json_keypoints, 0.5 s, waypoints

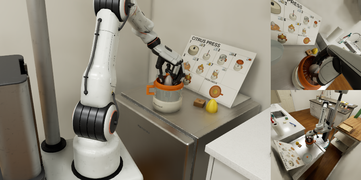R 525 367 146, 0 -1 -100, 86 -52 0, 33, tips 21 37 176, 34 90 178, 9 92 178, -15 61 79, -31 60 72. Base. Camera -122 -727 706, 35 83 -44, 92 -38 2
{"arm": {"points": [524.8, 367.5, 266.4, 502.1, 380.4, 146.3, 547.5, 353.1, 146.5], "thumb": [21.2, 36.8, 176.4], "index": [33.7, 90.4, 178.0], "middle": [9.0, 91.7, 177.7], "ring": [-14.7, 61.0, 79.3], "little": [-31.3, 59.8, 72.0]}, "base": [0.0, 0.0, 0.000]}

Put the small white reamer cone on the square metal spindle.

{"arm": {"points": [524.5, 366.9, 265.4, 500.4, 380.5, 145.3, 548.2, 351.7, 145.4], "thumb": [21.2, 35.5, 176.4], "index": [33.7, 91.4, 177.9], "middle": [9.0, 92.8, 177.8], "ring": [-15.1, 61.5, 79.0], "little": [-30.6, 59.7, 71.9]}, "base": [0.2, 0.3, 0.000]}
